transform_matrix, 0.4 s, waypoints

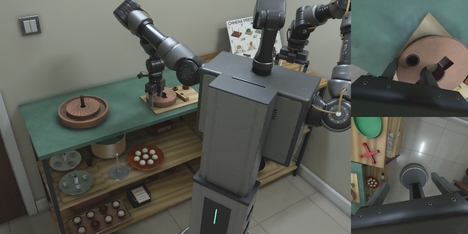R 457 -17 275, 0 0 -100, 0 -100 0, 110. L 263 563 27, 0 0 -100, 100 -6 0, 56. Camera -939 -255 961, 71 41 -58, 52 -85 3
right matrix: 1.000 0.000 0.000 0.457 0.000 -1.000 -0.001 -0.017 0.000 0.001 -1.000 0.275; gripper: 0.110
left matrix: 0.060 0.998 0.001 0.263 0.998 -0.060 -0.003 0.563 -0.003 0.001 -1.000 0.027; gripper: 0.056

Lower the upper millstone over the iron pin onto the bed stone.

right matrix: 1.000 -0.007 0.000 0.457 -0.007 -1.000 0.000 -0.017 0.000 0.000 -1.000 0.275
left matrix: 0.061 0.998 -0.002 0.264 0.998 -0.061 0.003 0.562 0.003 -0.002 -1.000 0.045; gripper: 0.041
